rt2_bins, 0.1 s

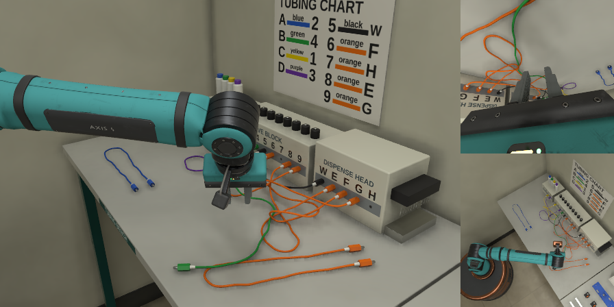R 675 -532 967, 36 34 -87, -69 72 -1, 27. Camera 196 -1045 1384, 61 68 -42, 73 -68 -3

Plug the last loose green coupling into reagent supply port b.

0 118 117 128 127 128 131 192
